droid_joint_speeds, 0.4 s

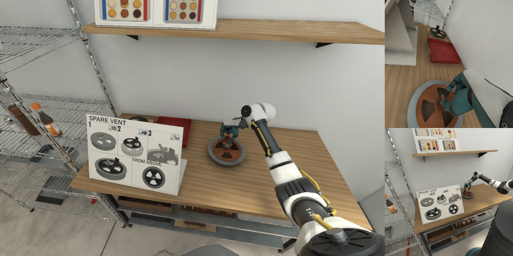R joints 25 35 83 56 -79 -22, 528 -386 115, -7 16 -99, 92 38 0, 12, tips 15 28 124, 16 66 125, 6 44 74, -10 40 66, -22 39 60. Torso joints 454. Base. Camera 69 -35 702, 68 -26 -68, -36 -93 0

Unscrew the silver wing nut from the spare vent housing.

[-0.01, 0.02, -0.10, 0.04, 0.06, -0.09, 0.86, 0.000, 0.000, 0.000, 0.000, 0.000, 0.000, 0.000, 0.000, 0.000, 0.000, 0.000, 0.003, 0.000, 0.000, 0.000, 0.000, 0.000, 0.000, 0.000]
